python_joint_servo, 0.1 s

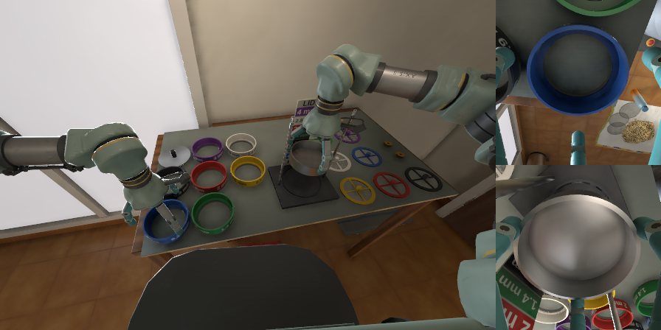R joints 102 43 -95 102 -117 111 77, 495 -220 158, 0 0 -100, -59 81 0, 119, tips 0 -69 148, 58 33 147, -59 33 147. L joints 99 52 -103 134 -121 99 -83, 363 217 82, 0 0 -100, -70 -72 0, 138, tips 0 77 146, 67 -38 146, -67 -38 146. Torso joints 323. Base. Head -3 47. Camera 106 -5 537, 68 -4 -73, -6 -100 0
right.servo_j([1.785, 0.745, -1.662, 1.785, -2.041, 1.942, 1.341])
right.gripper.move(0.119)
right.move_thumb(0.000, -0.069, 0.148)
right.move_index(0.058, 0.033, 0.147)
right.move_middle(-0.059, 0.033, 0.147)
left.servo_j([1.720, 0.901, -1.789, 2.334, -2.103, 1.725, -1.446])
left.gripper.move(0.138)
left.move_thumb(0.000, 0.077, 0.146)
left.move_index(0.067, -0.038, 0.146)
left.move_middle(-0.067, -0.038, 0.146)
torso.move(0.323)
base.move(0.000, 0.000, 0.000)
head.move(-0.056, 0.816)

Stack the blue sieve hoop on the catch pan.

right.servo_j([1.667, 0.755, -1.669, 1.812, -2.097, 1.844, 1.408])
right.gripper.move(0.104)
right.move_thumb(0.000, -0.047, 0.149)
right.move_index(0.027, 0.015, 0.146)
right.move_middle(-0.028, 0.014, 0.146)
left.move_index(0.066, -0.038, 0.147)
left.move_middle(-0.066, -0.038, 0.147)
